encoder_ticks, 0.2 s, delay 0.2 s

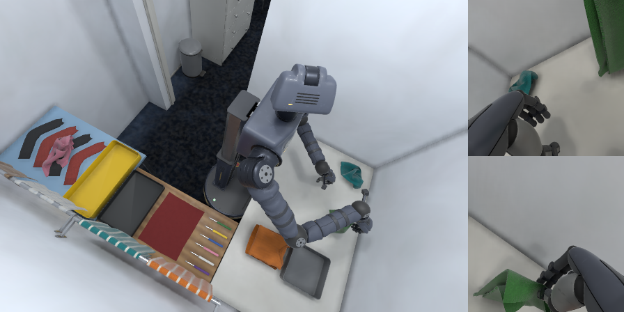R joints 56 16 -64 81 26 -74 53, 638 -37 1049, 0 0 -100, 100 6 0, 1, tips 13 36 124, 22 52 126, 4 52 128, -13 47 122, -28 49 110. L joints 10 21 -42 101 -13 -81 71, 470 154 892, 0 0 -100, -90 -43 0, 40, tips 15 -19 124, 21 -75 125, 4 -74 125, -12 -75 122, -28 -77 109. Torso joints 890. Base. Camera 48 -497 2085, -10 38 -92, 85 51 12
2680,2231,1323,2964,2341,1203,2648,1,13,36,124,22,52,126,4,52,128,-13,47,122,-28,49,110,2160,2288,1566,3200,1905,1128,2853,40,15,-19,124,21,-75,125,4,-74,125,-12,-75,122,-28,-77,109,890,0,0,2048

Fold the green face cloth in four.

2627,2274,1297,3076,2303,1173,2712,0,23,82,96,18,25,111,5,34,117,-13,47,122,-28,49,110,2160,2287,1566,3200,1905,1129,2854,41,15,-19,124,21,-75,125,4,-75,125,-12,-75,122,-28,-77,109,890,0,0,2048
